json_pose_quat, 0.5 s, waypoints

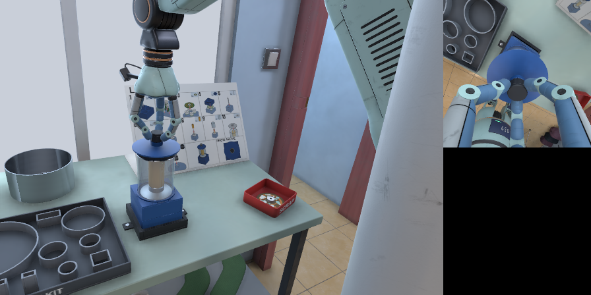R 499 175 244, 0 0 -100, 9 -100 0, 23, tips 0 -19 146, 17 10 147, -17 10 146. Camera -107 358 503, 79 -46 -41, -46 -88 10
{"arm": {"position": [0.499, 0.175, 0.244], "rotation": [0.001, -0.999, -0.043, 0.002], "gripper": 0.023, "thumb": [0.000, -0.019, 0.146], "index": [0.017, 0.010, 0.147], "middle": [-0.017, 0.010, 0.146]}}

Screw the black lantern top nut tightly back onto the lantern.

{"arm": {"position": [0.499, 0.175, 0.245], "rotation": [0.002, -0.912, 0.411, 0.002], "gripper": 0.025, "thumb": [0.000, -0.021, 0.146], "index": [0.019, 0.011, 0.147], "middle": [-0.019, 0.010, 0.146]}}
